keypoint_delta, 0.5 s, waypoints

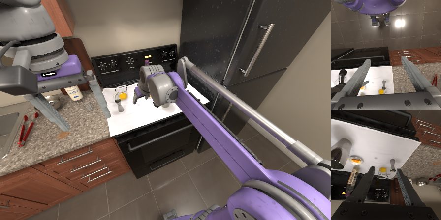R -127 419 483, -35 83 44, -82 -4 -57, 56. L -186 224 190, 0 100 0, -90 0 -43, 80. Camera 673, 0 72 70, 100 0 0

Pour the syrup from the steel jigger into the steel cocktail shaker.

R435596541463458537469460528 L500500500
